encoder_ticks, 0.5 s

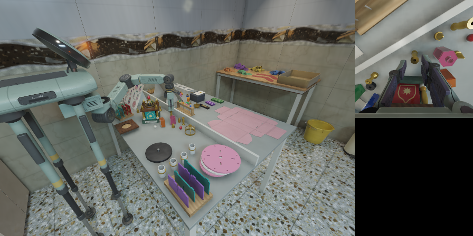R joints -42 110 84 97 70 93 -25, 724 -84 103, 0 0 -100, -53 -85 0, 34. Torso joints 574. Base. Camera 72 -1001 663, 53 68 -51, 77 -63 -4
1573,3299,3007,3155,2840,3107,1761,34,574,0,0,2048

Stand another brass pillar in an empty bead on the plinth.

1572,3264,3049,3188,2880,3062,1745,34,574,0,0,2048
